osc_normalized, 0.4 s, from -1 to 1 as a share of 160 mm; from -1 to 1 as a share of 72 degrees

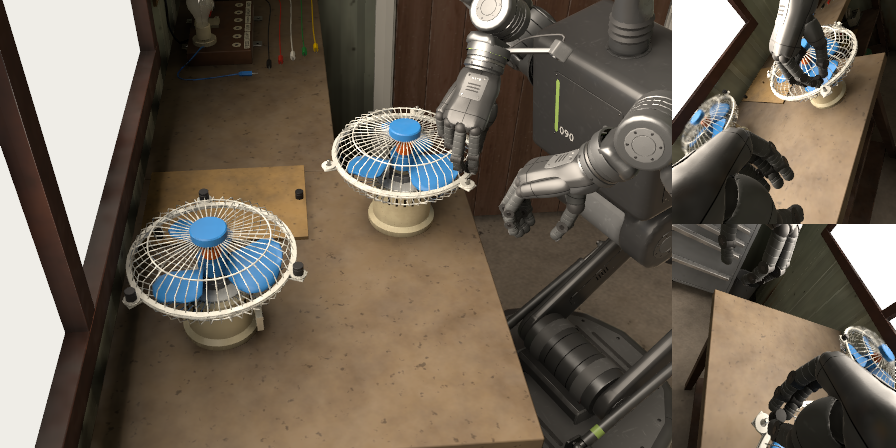R 349 0 1003, 0 0 -100, 85 53 0, 5, tips 16 36 124, 24 56 125, 6 57 125, -10 42 56, -22 41 51. L 381 198 1032, 0 0 -100, -44 90 0, 25, tips 15 -27 125, 21 -67 125, 5 -66 126, -12 -68 121, -27 -69 109. Base. Camera 997 760 1698, -37 -67 -64, -87 48 -1

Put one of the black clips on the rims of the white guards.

[0.003, 0.006, -0.045, -0.004, -0.006, 0.000, 1.00, 0.000, 0.000, 0.000, 0.000, 0.000, 0.000, 0.000, 0.000, 0.000, 0.000, 0.000, 0.000, 0.000, 0.000, 0.000, 0.000, 0.002, 0.000, 0.000, 0.000, 0.000, 0.48, 0.000, 0.000, 0.000, 0.000, 0.000, 0.000, 0.000, 0.000, 0.000, 0.000, 0.000, 0.000, 0.000, 0.000, 0.000, 0.000, 0.000, 0.000]
